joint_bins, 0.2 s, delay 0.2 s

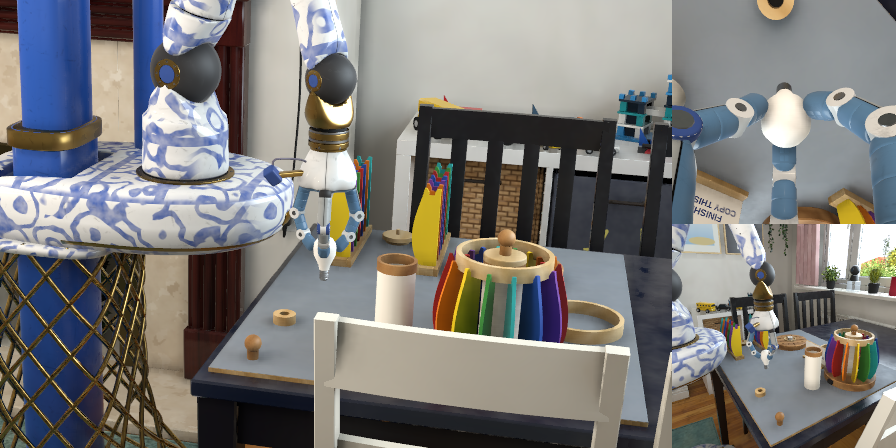R joints 15 17 -11 141 9 22 -132, 321 -120 121, 0 0 -100, -14 99 0, 29, tips 0 -21 146, 20 12 146, -20 12 146. Torso joints 524. Base. Camera 632 -1666 640, -18 94 -29, 98 20 4

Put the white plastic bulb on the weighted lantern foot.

109 133 136 105 123 144 110 26 128 128 128 128 128 128 128 128 128 128 128 128 128
